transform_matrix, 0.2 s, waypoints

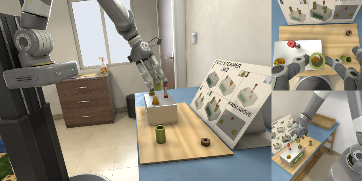R 588 41 1027, 41 3 -91, 7 -100 0, 32, tips 0 -28 176, 30 95 176, 0 27 178, -30 95 176. Base. Camera 612 -682 1179, -16 95 -26, 98 14 -11
matrix: 0.908 0.070 0.413 0.588 0.063 -0.998 0.031 0.041 0.414 -0.002 -0.910 1.027; gripper: 0.032; thumb: 0.000 -0.028 0.176; index: 0.030 0.095 0.176; middle: 0.000 0.027 0.178; ring: -0.030 0.095 0.176
base: 0.000 0.000 0.000

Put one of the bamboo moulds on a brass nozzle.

matrix: 0.908 0.079 0.412 0.576 0.071 -0.997 0.035 0.042 0.414 -0.002 -0.910 1.009; gripper: 0.017; thumb: 0.000 -0.021 0.173; middle: 0.000 0.014 0.174
